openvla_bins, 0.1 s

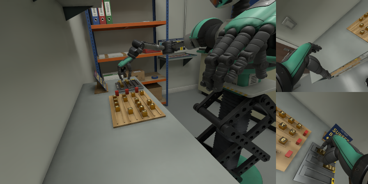R -83 -90 864, 7 92 38, -97 16 -20, 16, tips 15 25 124, 15 69 125, 6 43 72, -10 41 65, -22 39 59. L 183 -28 251, 8 92 38, 98 -15 15, 96, tips 15 12 123, 21 -106 124, 4 -106 125, -12 -107 122, -28 -104 102. Camera 317, -8 -92 -37

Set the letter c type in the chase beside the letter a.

128 135 112 128 128 127 43 128 128 128 128 128 128 128 128 129 128 128 128 128 128 128 128 128 128 128 128 128 255 128 128 128 128 128 128 128 128 128 128 128 128 128 128 128
